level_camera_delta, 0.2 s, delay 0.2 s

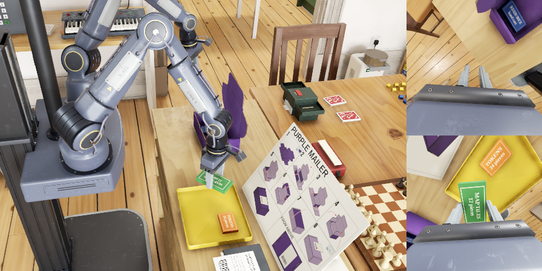R 65 908 930, 0 100 -1, -55 -1 -84, 55. L -11 821 1481, 17 98 5, -50 12 -86, 22. Base. Camera 1764, 2 62 79, 100 -3 0

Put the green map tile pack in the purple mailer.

R526490603500439500496 L500500500 B500500500
